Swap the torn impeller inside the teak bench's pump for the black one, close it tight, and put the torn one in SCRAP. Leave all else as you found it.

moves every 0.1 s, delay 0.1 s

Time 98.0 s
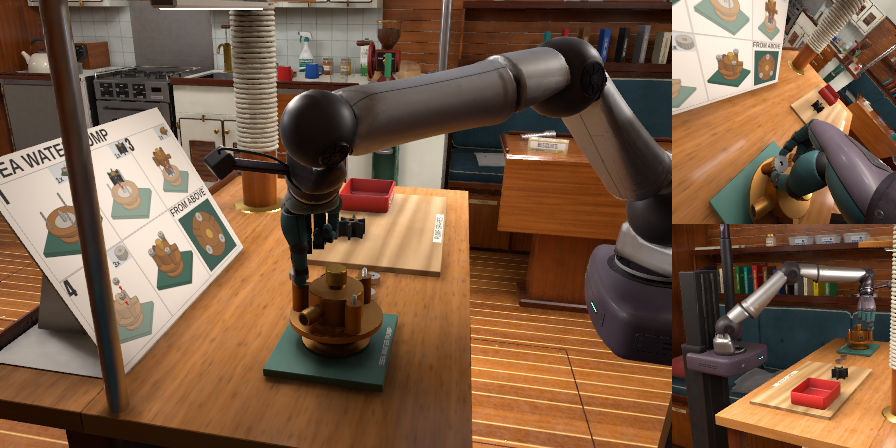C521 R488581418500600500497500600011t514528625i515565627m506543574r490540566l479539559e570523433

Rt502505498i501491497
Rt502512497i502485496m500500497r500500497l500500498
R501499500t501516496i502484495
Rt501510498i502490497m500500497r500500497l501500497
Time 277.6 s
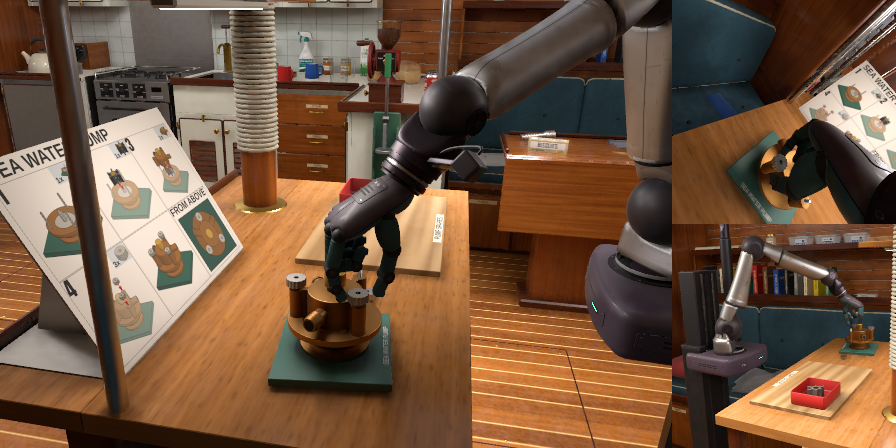C521 R507579403501600501408501461018t515524624i515570625m506544574r490540566l479539560e602494456

R500499501499449500500
R499498501498445500500
R500497500498439500500
R500497500498433499500
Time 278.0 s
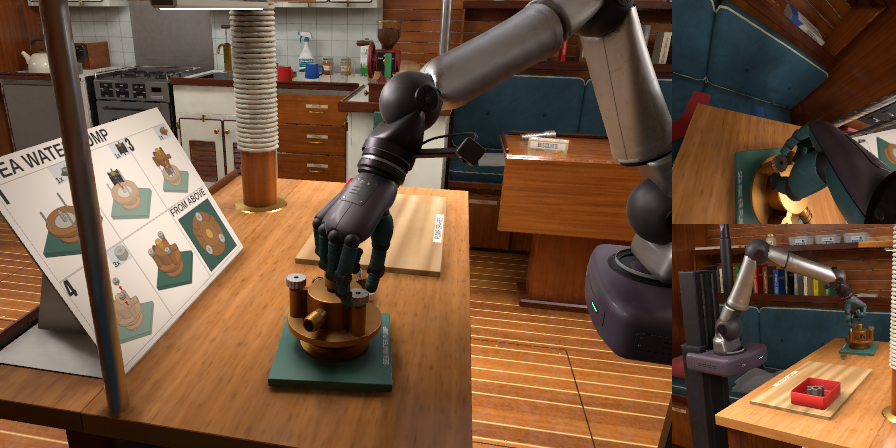C521 R507580403500600502449502414018t515524624i515570625m506544574r490540566l479539560e589500472

R500498500498429499500
R500500501498427499500
R500502501499427499500
R501503502499432499500t500507500i500493500
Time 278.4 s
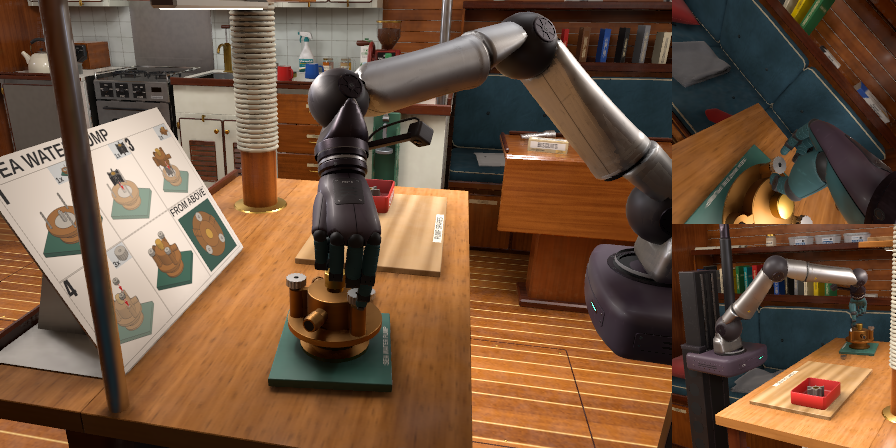C521 R506579402499600500531501405018t515524624i515570625m506544574r490540566l479539560e568519477

R501503502500452498500t500512500i501488500
R502502502500479498500t500502500i500496500
R502500502501516499500t500504498i500497498m500500499r500500499l500500499
R502500502500546500500t501510496i502491496m500500497r500500497l501500497
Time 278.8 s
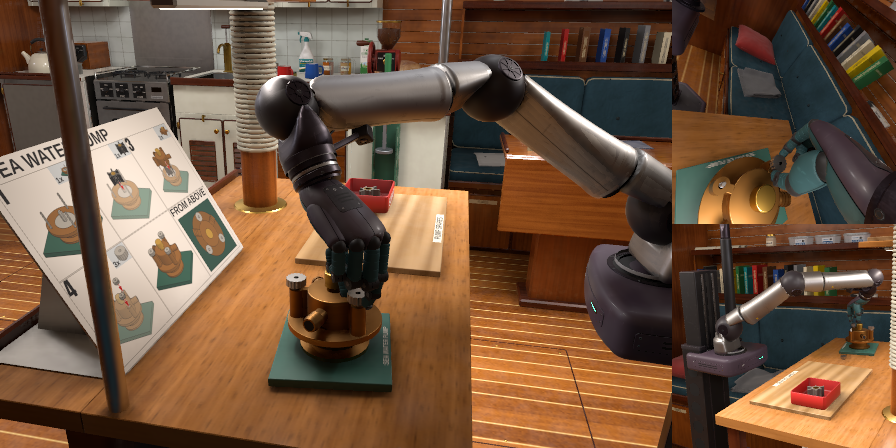C521 R506580402500600500556501417011t514528624i515564625m506544573r490540565l478539559e560527470

R502499503500565500500t502515495i502488495
R502499502499572500500i502489496m500500497r500500497l501500497
R503499502499573499500t505515496i502488496m500500497r500500497
R503499502499572500500m500500497l500500498
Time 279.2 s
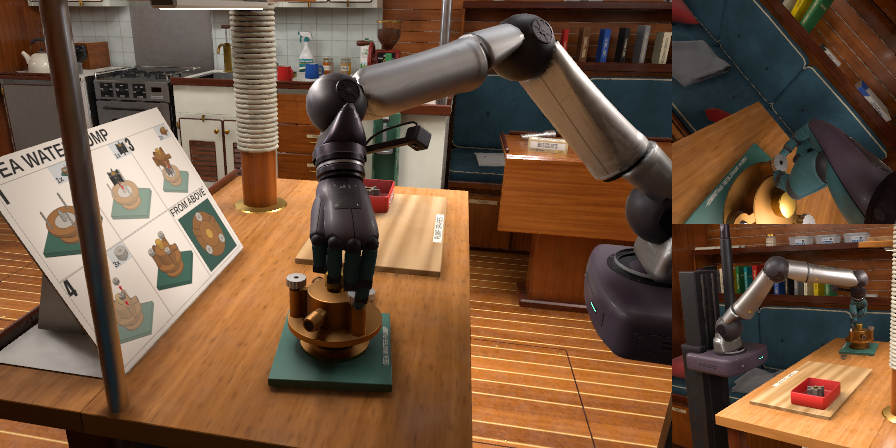C521 R506581403500600501488501401009t512529623i516563624m507544570r490540562l479539556e577509478

R503499502499567500500m500500497r500500497l500500498
R503499501499562501500m500500497l500501498
R503499501499557501500t506513497m500500497r500500497l500501498
R503498500499553501500
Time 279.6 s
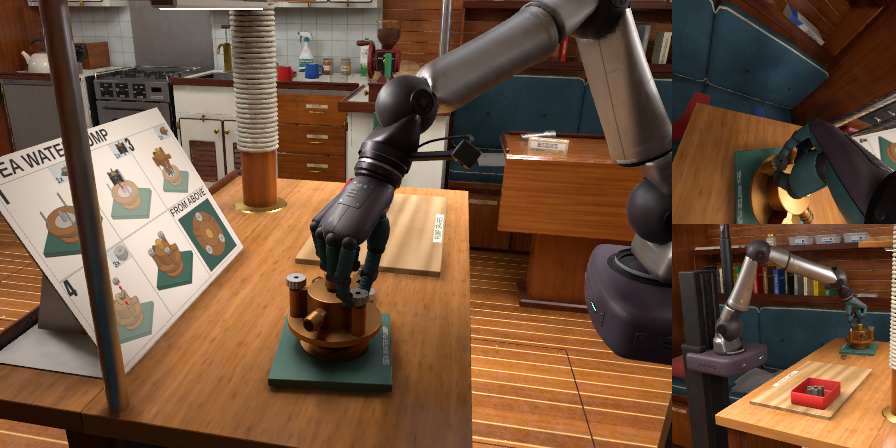C521 R506581403501600501423501436009t513531623i516564624m507544566r491540559l479540553e596496465

R503498500500551500500t506513497m500500497r499501498l500501498
R503498499500551500500
R503498499500552501500
R502498499500554501500i501486496m500501499r500502499l500501499
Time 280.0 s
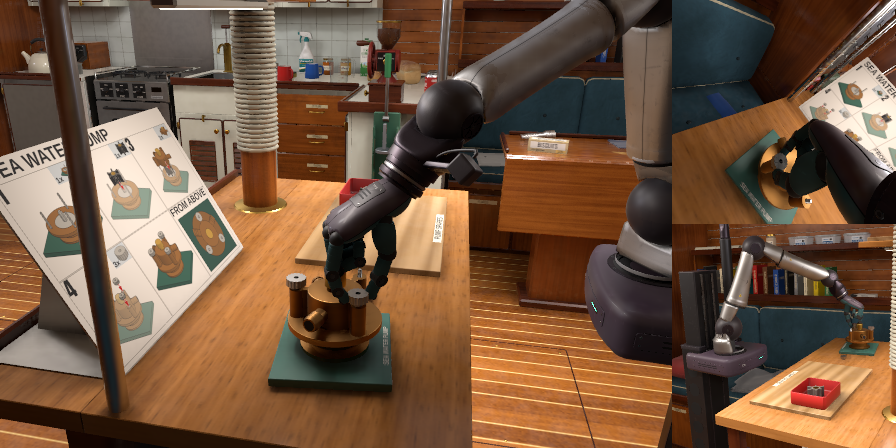C521 R507581403502600500400501491008t514531624i516565625m507544563r490541557l478541551e605494449

R502498499501559501500
R501498499501566501500e486521452
R501498499501571501500
R501498499501573501500
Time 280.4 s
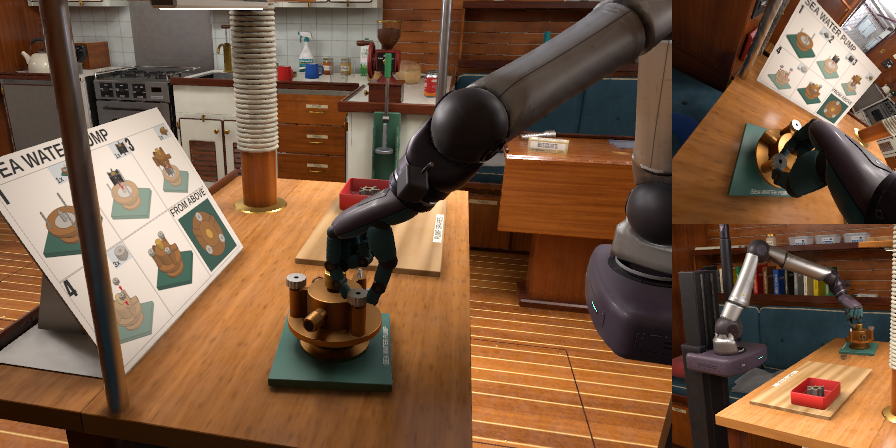C521 R507581403501600499420501560009t515530624i515564625m507545562r490543556l478542551e602499433

R501498499501574501500
R501498498501572500500t504512496i502489497
R501499499501555500500t502505499i501495499
R500499500501532500500t500499500i500501500
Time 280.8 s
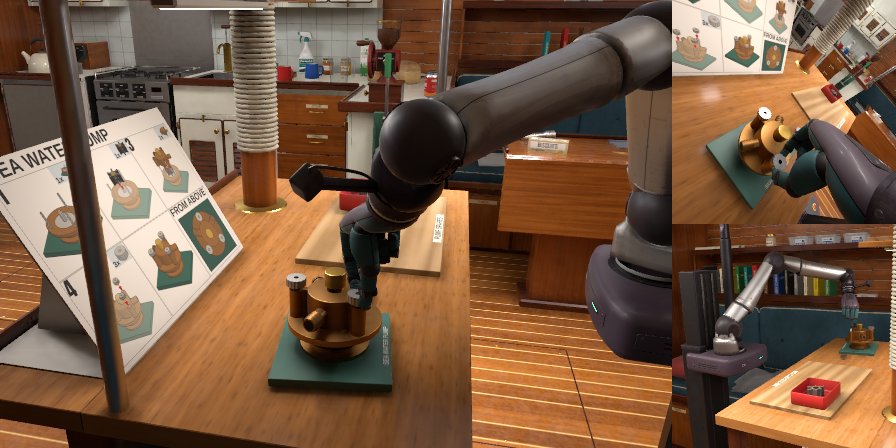C521 R507581403500600500490500599010t515530624i515564625m507545562r490543556l478542551e589514419

R500498501500495500500t500497500i500502500
R500498501500463500500t501496500i500503500
R502497501500439500500t501498500
R503496501500430500500i500501500
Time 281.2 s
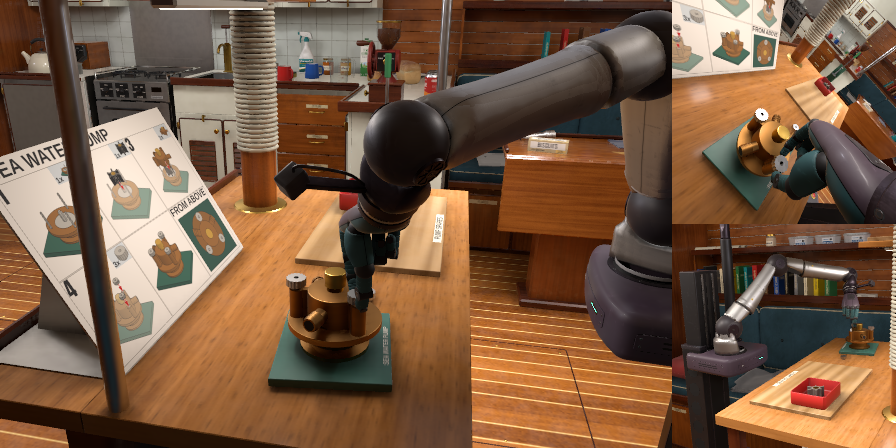C521 R506580403500600500464500593015t515526624i515567625m507545562r490543556l478542551e594509422

R502496501500427500500t500498500m500499503r500499502l500499502
R501496500500427500500
R501497500500431501500i500501500m500499505r500499504l501498503
R502497500499437501500i500502500m500500506r500499504l500499502
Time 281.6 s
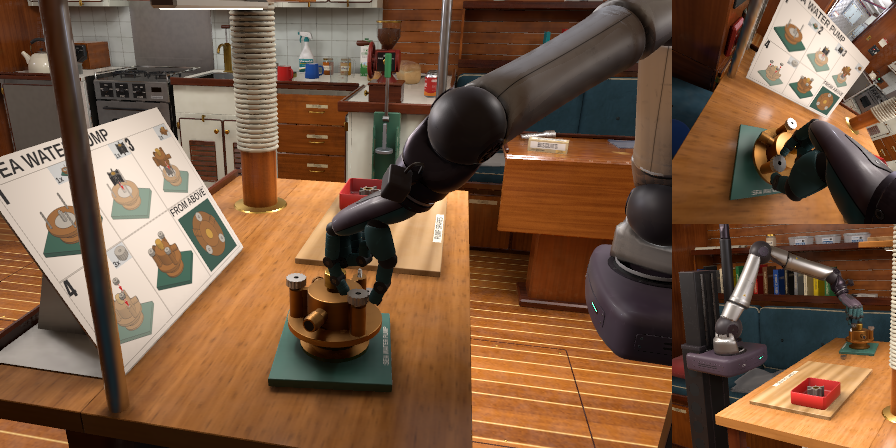C521 R507580403502600500406501534017t515524624i515568625m507544566r490541559l478541553e604496439

R501498501499442501500m500500506l501498503
R501498501499447501500m500500505r500500502l501498503
R500499501499450501500r500500502l501498503
R500498500499451501500m499500502r500500502l500500502
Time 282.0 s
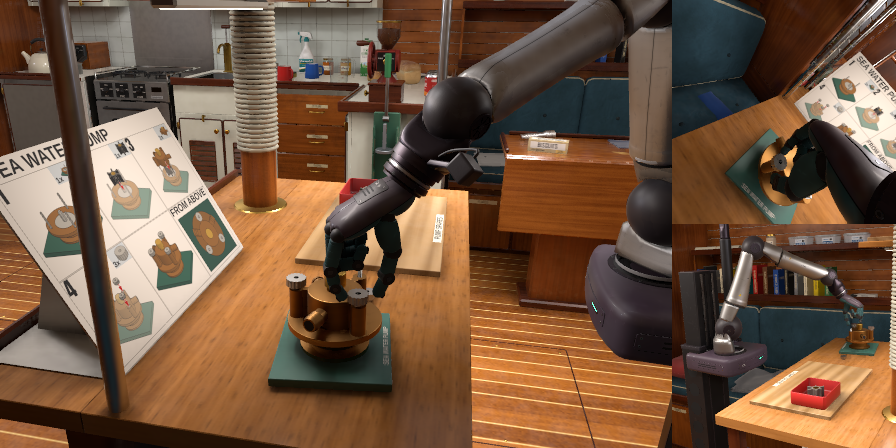C521 R507579403501600501405501470018t515524624i515570625m507543572r490541562l479538557e604493453

R499499501499449500500r500500502
R499498501498447500500m500500501r500500502l500501501e459518551
R499498500498443500500m500500501r500500502l500500501
R500497500498437499500l500500501
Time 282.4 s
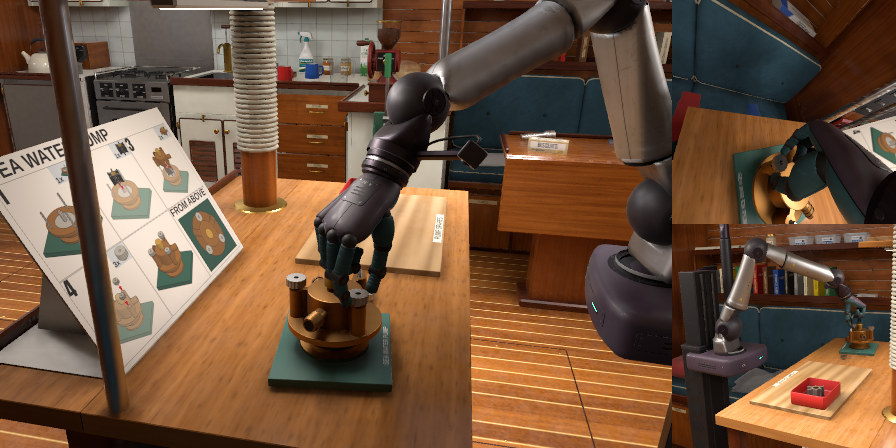C521 R507580403500600502440502420018t515524624i515570625m506543574r490541565l479539558e592498469

R500497500498431499500l500500501
R500499501498428499500
R500501501498427499500
R501502501499427499500
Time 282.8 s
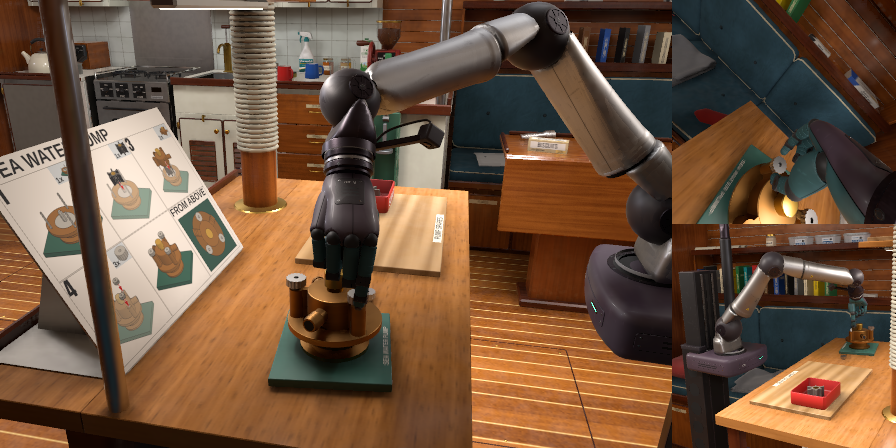C521 R506579402499600501518501402018t515524624i515570625m506543574r490541566l478539559e571515477

R501503501500439499500t500511500i500490500
R502503502500461498500
R502501502500481498500t500507500i501490500
Rt500503498i500499499
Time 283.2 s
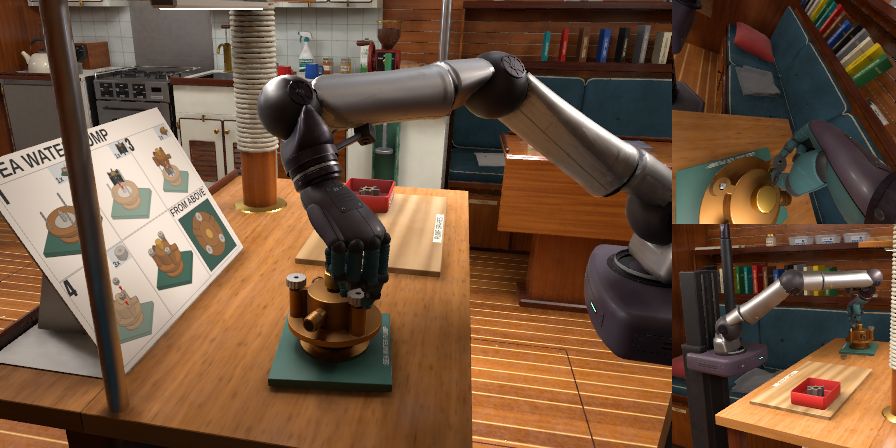C521 R506580402499600500567500426010t515528625i515564626m506543574r490541566l478539559e559528468

Rt501509497i501493497m500500497r500500498l501501498
Rt502516495i502489495r500500497
Rm500500497l501501497
Rt502517495i502487496m500500497r500500497
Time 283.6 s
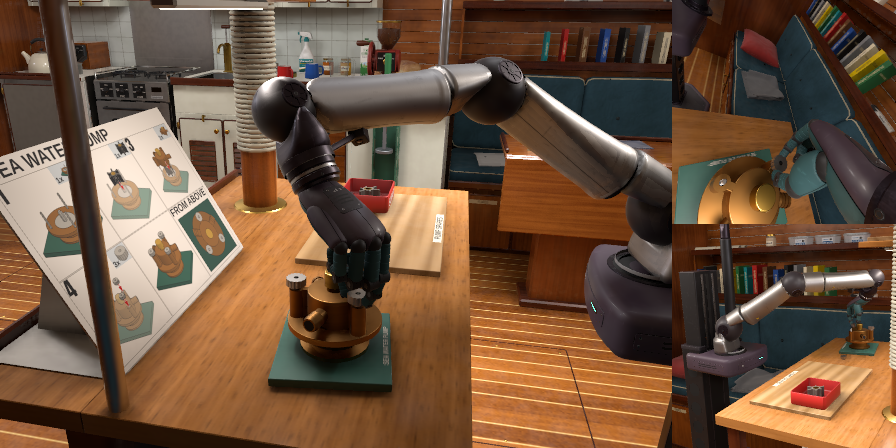C521 R506580402500600500569500427009t515529624i515563624m506543571r490541563l479540557e559529467

R502499501500513500500m500500497r500500497l500500498
R502499501500536500500m500500497r500500497l500500498
R502499502500557500500m500500497r500500497l500500498
R502499502500569500500
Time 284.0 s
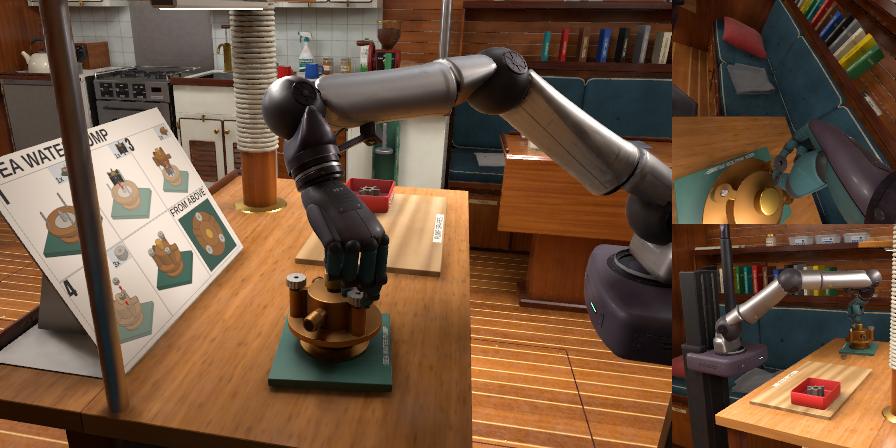C521 R506581402500600501542500409009t513529624i515563625m506544567r490541560l479540554e565522474

R502499502500573500500t504516496m500500497r500501497l500501498
R502499501499574501500
R502499502499570501500
R502500502499564501500t506516496m500501498r499501499l500501499
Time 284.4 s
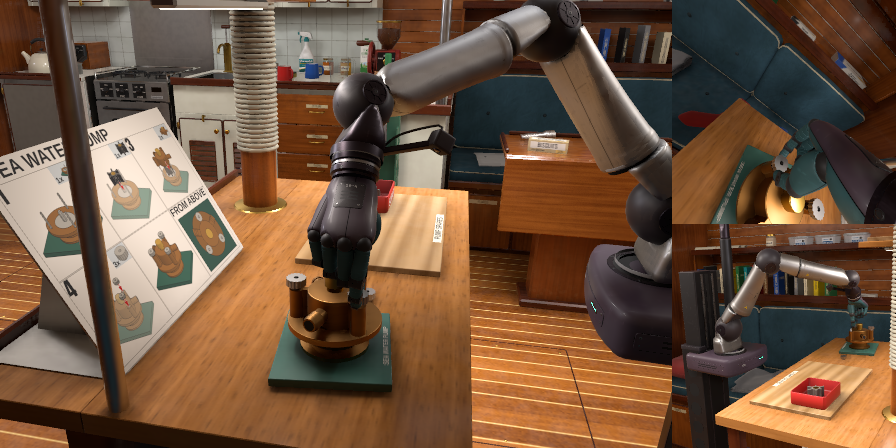C521 R506581403501600501459501409008t512530624i515563625m506544565r490541557l479541552e585503474

R502500502499558501500
R502499501500554501500
R503499501500551501500
R503499500500550501500
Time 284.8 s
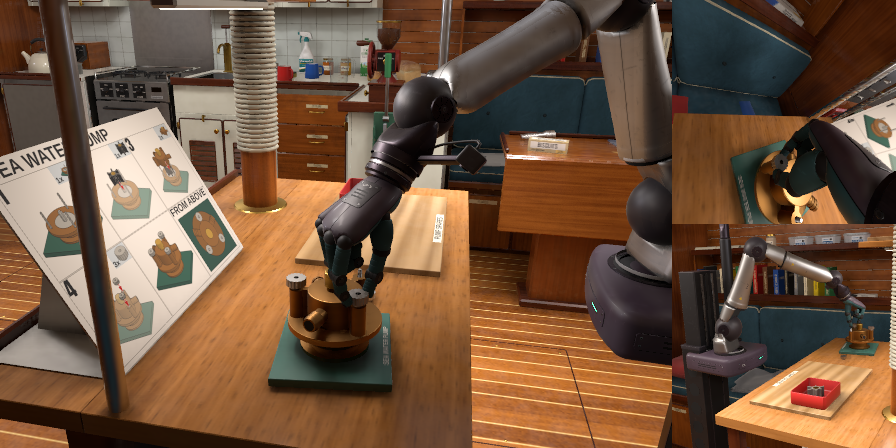C521 R506581403501600500412501453009t514531624i515564625m506545563r490542556l478542551e600494458

R502499500500551501500
R502499500500552501500
R501499500501555501500t504513496r500501499
R501499500501561501500
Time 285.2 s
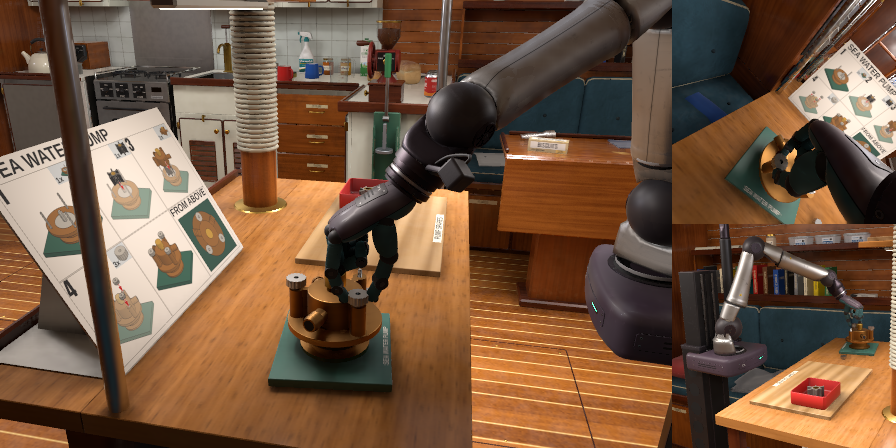C521 R507581403501600499401501512008t515531624i515565625m506545563r490542556l478542551e606495443

R501499500501567501500
R501499500501572501500
R501499500501573500500
R501499500501574500500
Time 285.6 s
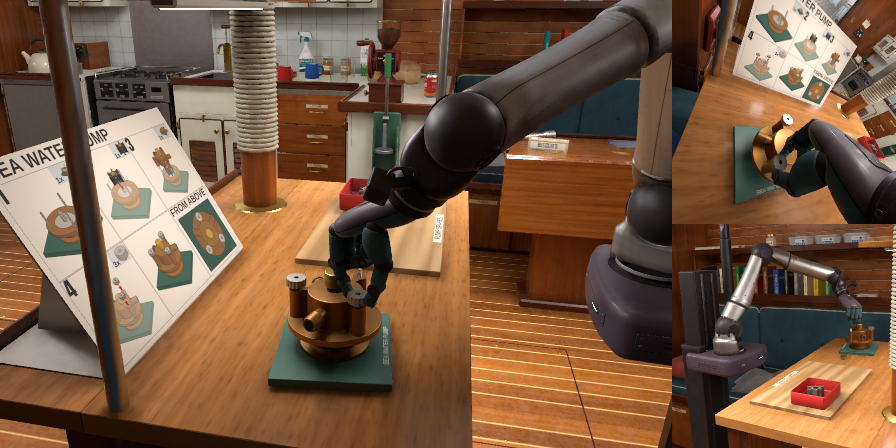C521 R507581403500600499440501580009t515530624i515563625m506545563r490543556l478542551e599504426

R502499500501568500500t502511497i501490497
R502499500501549500500t501503499i501497499
R502499500501522499500t500499500i500501500
R501499501500484499500t501497500i500504500
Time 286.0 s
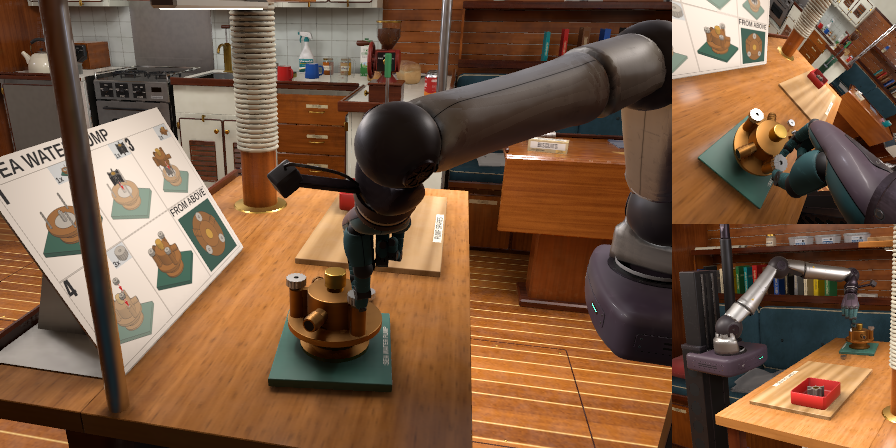C521 R507581403500600500498500600011t515529624i515564625m506545563r490543556l478542551e588517417

R501498501500454500500t501496500i500504500
R502497501500435500500
R502496500500429500500i500501500
R501496501500427500500
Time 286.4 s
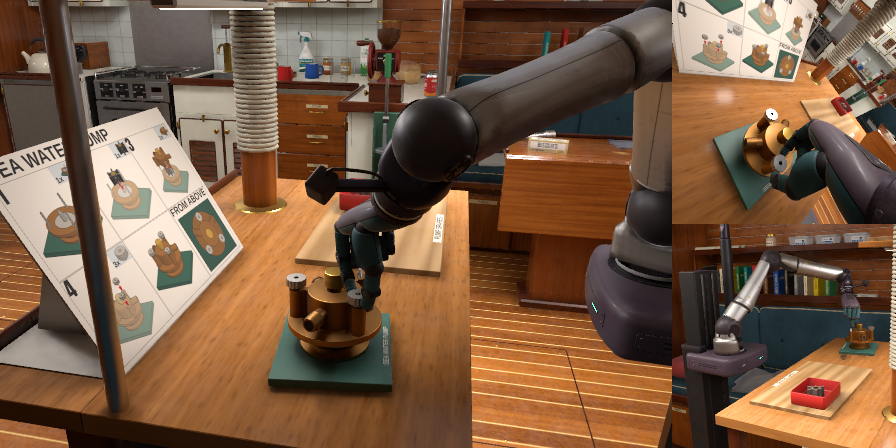C521 R507580403501600500440501580016t516525624i515567625m506545563r490543556l478542551e599504426

R501496501500428501500
R502496500499433501500t500499500i500501500m500499504r500499504l501498502
R502497500499438501500m500498507l501498503
R501498500499443501500i500501500m500498507r500497504l500498506
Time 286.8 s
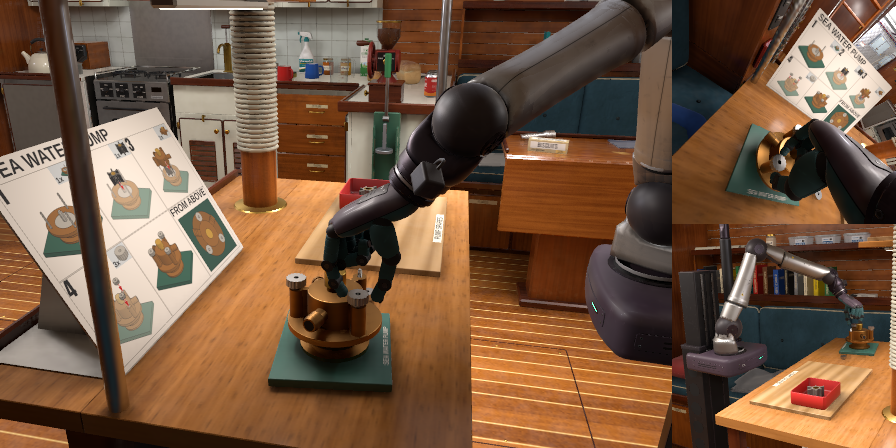C521 R507580403502600500401502512016t515525624i515569625m506543567r490542559l479540553e606495443

R500498501499447501500m500500506r500499505
R500498501499450501500i500501500m500500502r500499505
R500498501499451501500m500500502r500500504l501500502
R500499501499450501500m500500502l501500502e466511548
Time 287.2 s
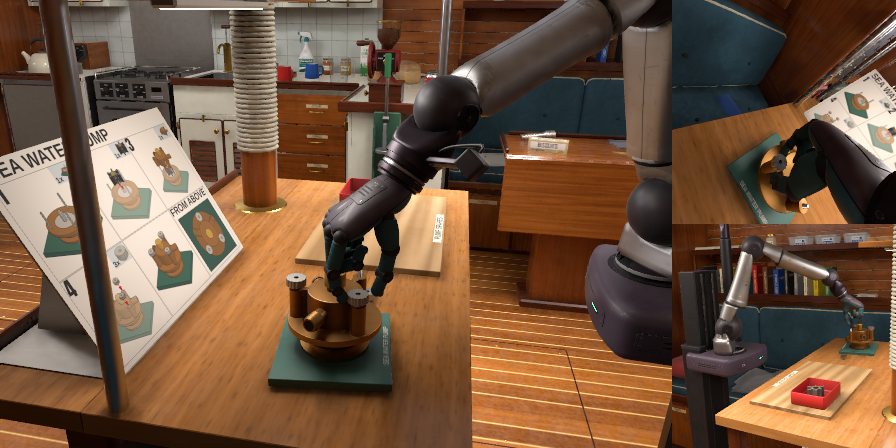C521 R507580403501600502416501446017t515524624i515570625m506542572r490540565l479539558e602494457

R500498500498448500500
R500497500498443500500m500501501r500500501
R500497500498436499500m500501501
R500498500498430499500
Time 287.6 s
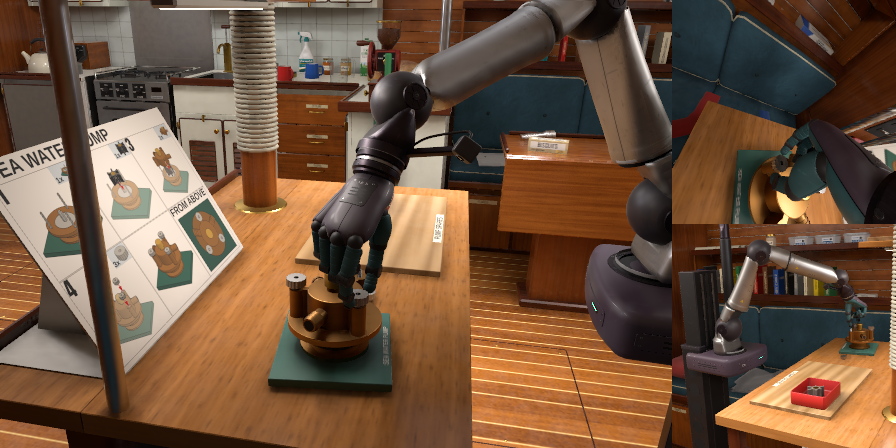C521 R507580402500600502460501408017t515524624i515570625m506543574r490540566l479539559e587501473

R499499501498428499500
R500501501499427499500
R501502501499428499500t500502500
R501503501500443499500t499511500i500490500
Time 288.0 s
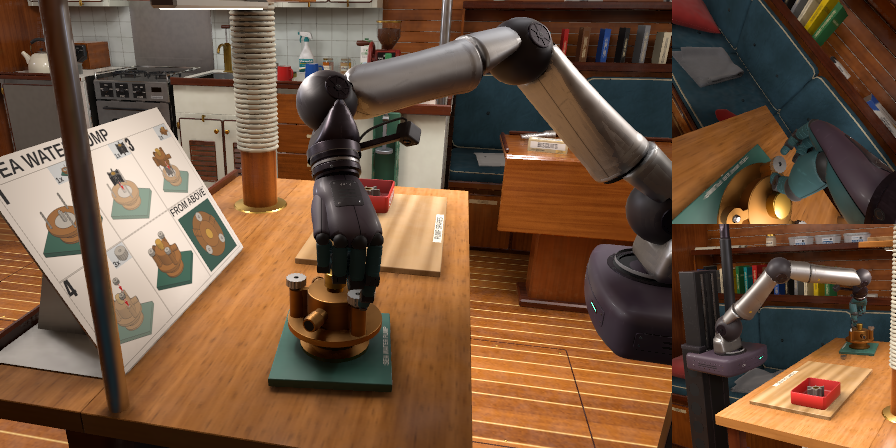C521 R506580402499600500543501410017t515525624i515570625m506543574r490540566l479539560e566520473

R501502502500466499500
R502501502500502499500t500501500i501490500
R502500501500535499500t500504498i500499499r500500499
R502500502500559499500t501511496i501494497m500500497r500500497l500500498
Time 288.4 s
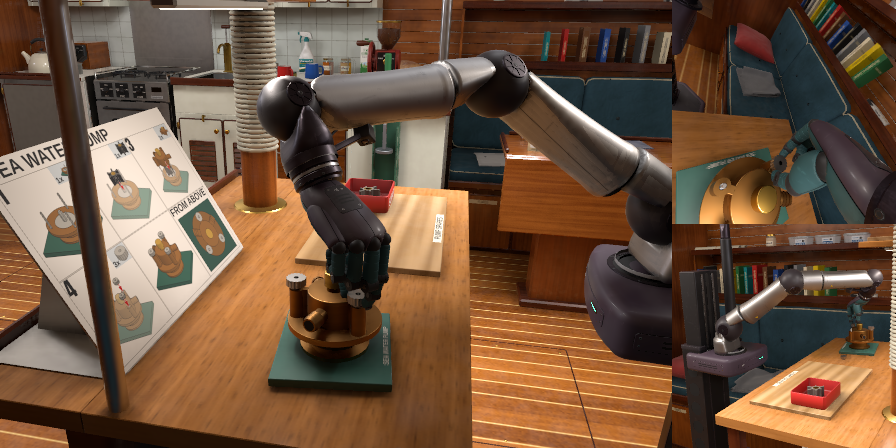C521 R506581402500600500555500416011t514528625i516563626m506543574r490540566l479539560e563524471

R501499503500570500500t503518495i502489496l501500497
R502499502499573500500t504516495m500500497r500500497
R502499501499573500500i502487496m500500497r500500497l501501497
R502499501499569501500t504515496m500500497r500500497
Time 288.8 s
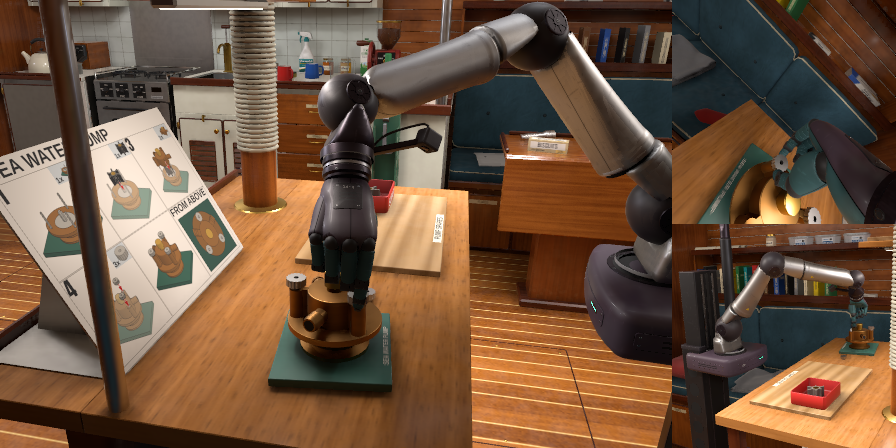C521 R506581403501600501475501403008t513531624i516564625m507544570r490540562l479539556e581506476

R502499501499563501500m500500497r500500497l500500498
R502499501500557501500m500500497r500500497l500500498
R502499501500553501500
R503498501500551501500m500500497r500501498l500501498
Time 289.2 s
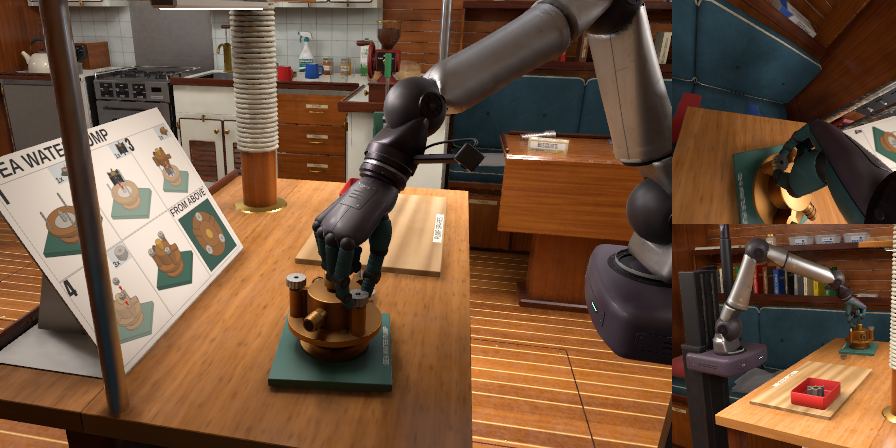C521 R506581403501600501418501443008t514531624i516564625m507544566r490540559l479540553e598495461

R503498500499550501500
R502498500500551501500
R502498500500553501500t504513496m500501498r500501499l500501499
R501498500501556501500
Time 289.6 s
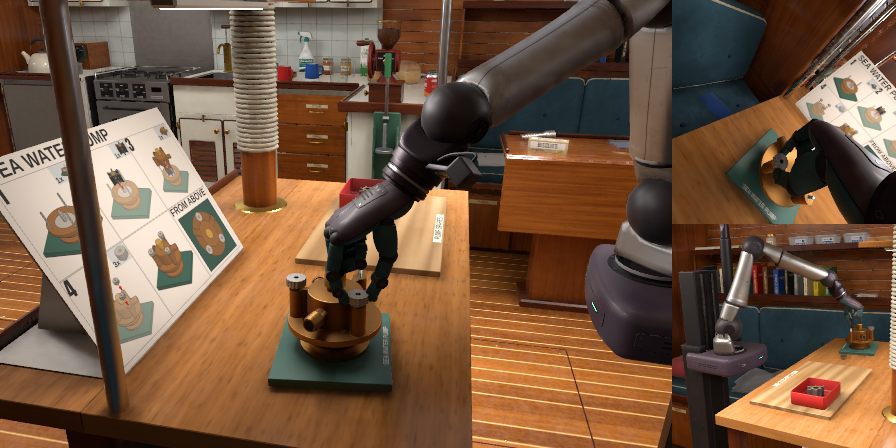C521 R507581403501600499400501499008t515532624i516565625m507544564r490541557l478541552e606494445

R501498500501563501500
R501498500501569501500i502485495r499501499
R501498500501572501500
R501498500501573500500
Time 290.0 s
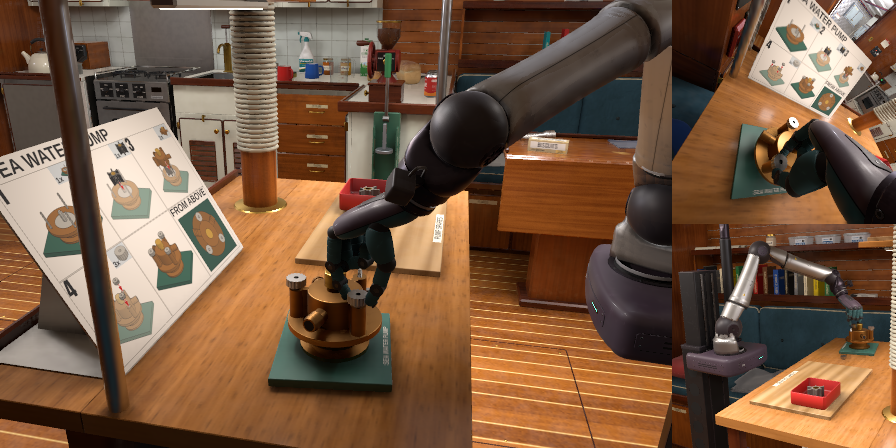C521 R507581403500600499427501569009t516531624i516564625m507545563r490542556l478542551e602501429

R501498500501573500500
R501498499501565500500t502509498i501492498
R502498500501545500500t500502500i500499500
R502498500501523500500t500498500i500502500
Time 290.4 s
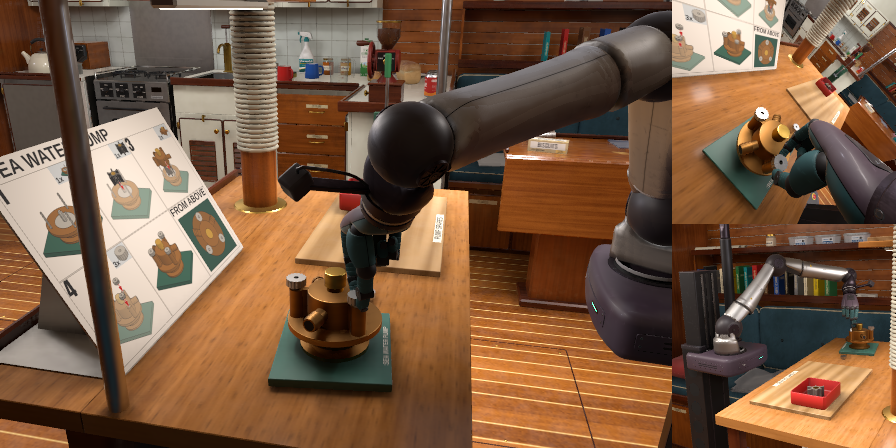C521 R507581403500600500494500600010t515530624i516564625m507545563r490542556l478542551e589516416

R502498501500509500500t501496500i500504500
hold
Ri500502500
Rt500498500m500499505r500498503l500499503
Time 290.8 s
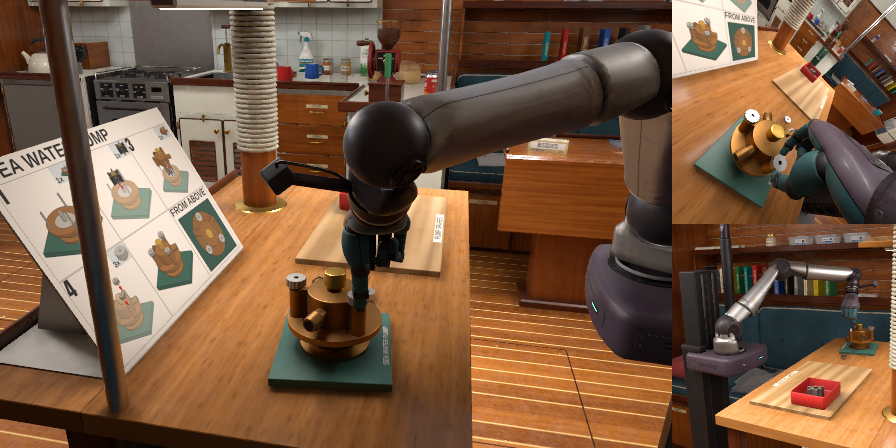C521 R507581403500600500502500600016t515526624i516568625m507545563r490542556l478542551e587518416

Rt500498500i500501500m500499506r500498506
R501499500500491500500m500500506r500500505l501497504
R501499501500469500500m500500506r500500503l501498503
R502498501500447500500i499501500m499500505r500500502l501499503
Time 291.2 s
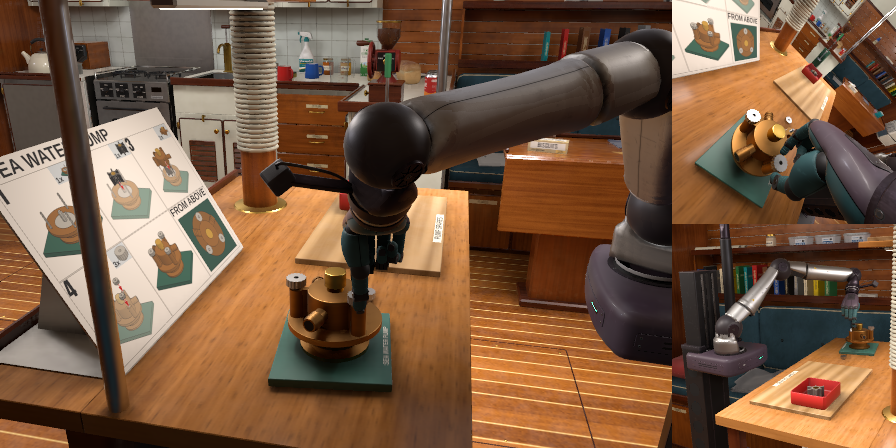C521 R506581403500600500491500600017t515524624i516569625m507544570r490541562l479539556e590515416

R502497501500433500500r500500502
R502496501500428500500m500500502r500500502l500500502
R500496501500427500500i500502501r500500502
R501496501500429501500r500500502l500500502
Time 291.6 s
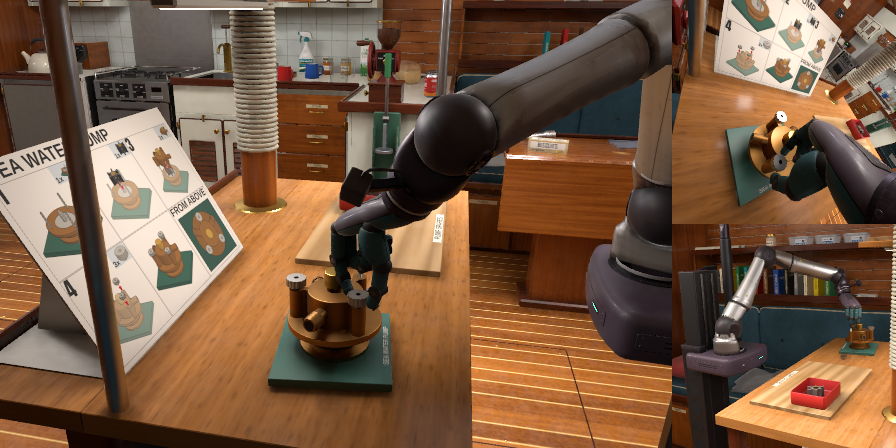C521 R507580403501600500421501562017t515524624i515570625m506543574r490541565l478539558e603500430

R502497501499435501500
R502497501499441501500i500499500
R501498501499446501500
R500498501499449501500
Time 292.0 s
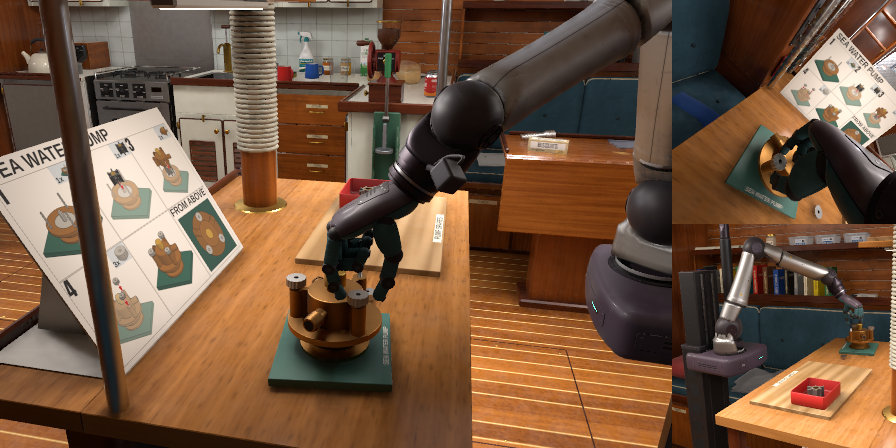C521 R507580403501600501400501493018t515524624i515570626m507543574r490541566l478539560e606494446

R499499501499451501500
R499499501499451501500
R499498501499449500500
R500497501499448500500
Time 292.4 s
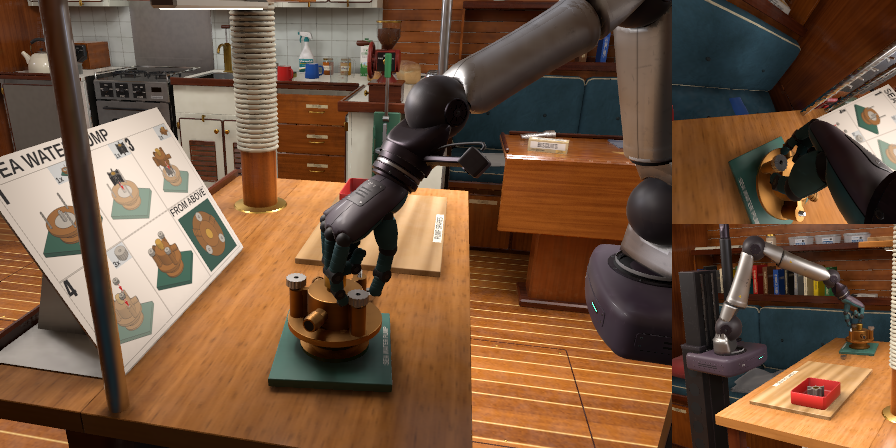C521 R507580403500600502421501439018t515524624i515570626m507543574r490541566l478539560e599495460

R500497500498442499500
R500498499498436499500
R500499500498430499500
R500500501498428499500
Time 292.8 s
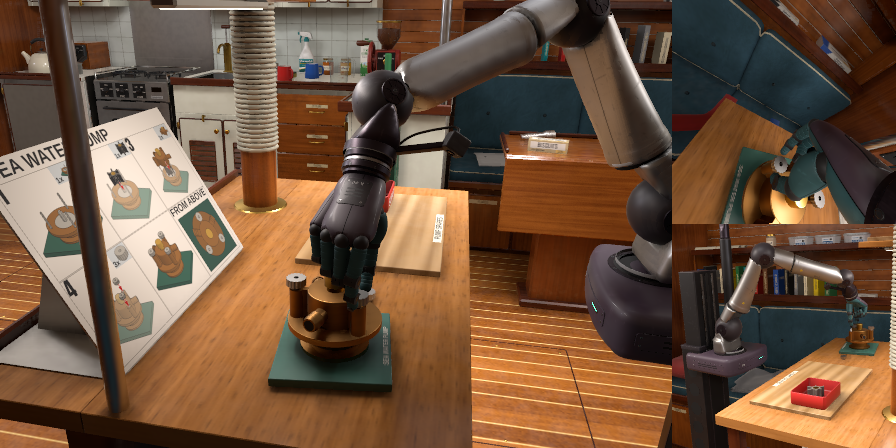C521 R506580402499600501493501400018t515524624i515570626m507543574r490541566l478539560e581505473

R501501502498427499500
R501502501499428499500t500503500i500495500
R501503502500445498500t500511500i501487500
R501502501500467498500t500511500
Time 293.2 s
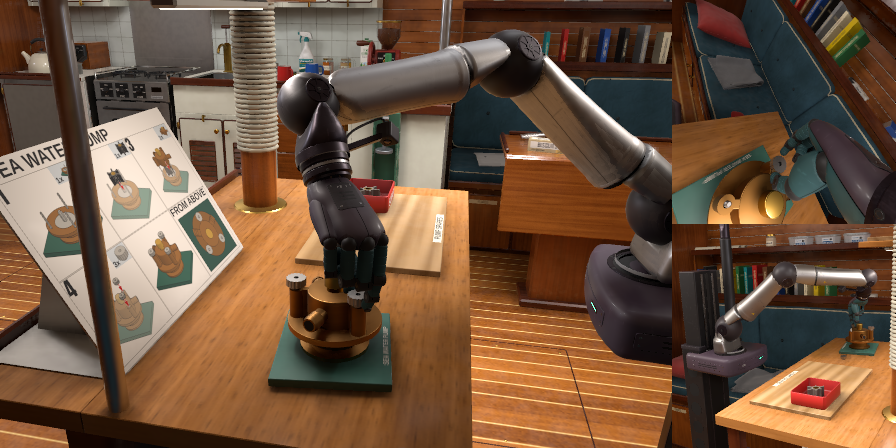C521 R506581402499600500563500423011t515528625i515564626m507543574r490541566l478539560e562524468

R502501502t500504499i500496498m500500499
Rt501512495i502489494m500500497r500500497l501501498
Rt502521492i504480491
Rt502518494i503484494m500500497r500500497l501501497
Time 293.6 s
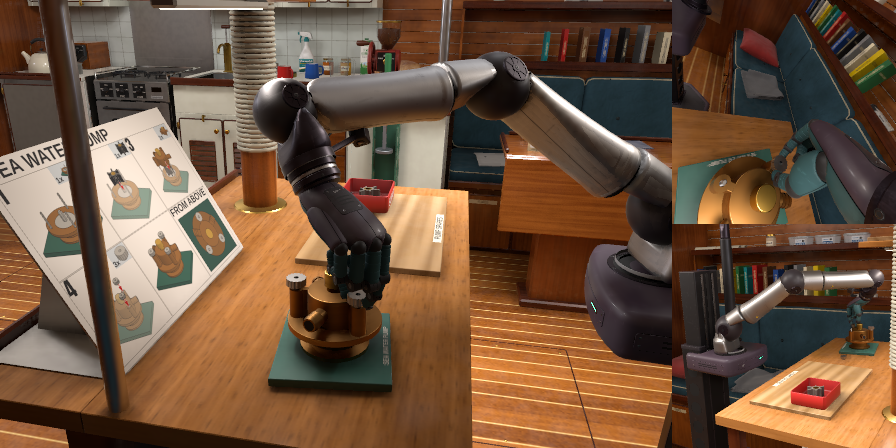C521 R506581402500600500568500427009t515529624i516563625m507544572r490541563l479540558e560527466

Rt502512497i501489497m500500497r500500497
Rt502515495i501485495m500500497l500500498
Rt502517494i502484494m500500497r500500497l500500498
Rt502509497i502491497m500500497l500500498
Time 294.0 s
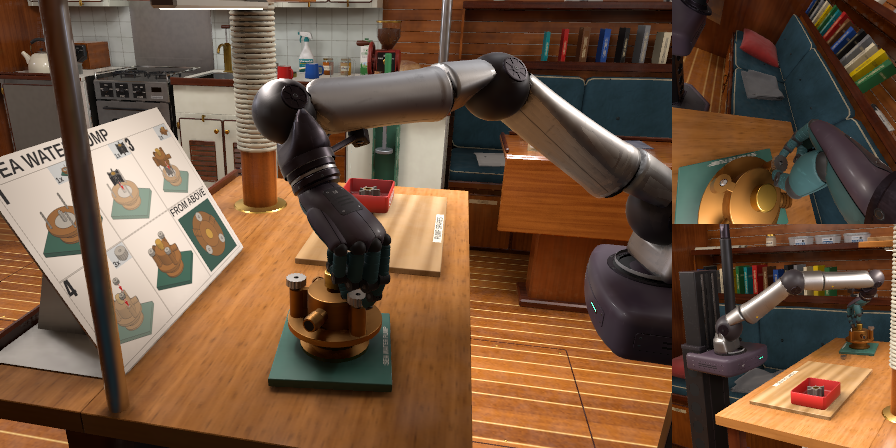C521 R506581402500600500568500427009t514529624i515563625m507544568r490541560l479540555e560527466

Rm500500497r500501497l500501498
Rm500500497l500501498
R502499501500506500500t502511497i501490497m500500497r500501497l500501498
R502499501500515500500t503514496i502487496m500501498l500501498
R502498502500523501500t503517495i502485495r500501498
